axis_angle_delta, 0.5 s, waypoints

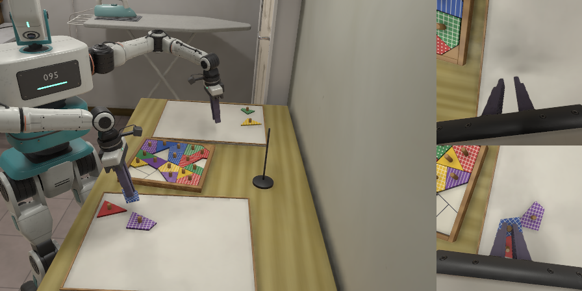R 501 39 82, 15 17 -97, 74 -67 0, 12. L 314 613 80, 8 13 -99, -89 46 -1, 24. Base. Camera 1365 -478 832, -59 63 -51, 71 70 4

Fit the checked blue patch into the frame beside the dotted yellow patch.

right position: -10.8 12.3 -0.2; rotation: 0.02 0.01 1.00 23.6; gripper: 0.0
left position: -3.8 20.1 -0.3; rotation: 0.89 -0.44 -0.14 11.6
base: 0.0 0.0 0.0
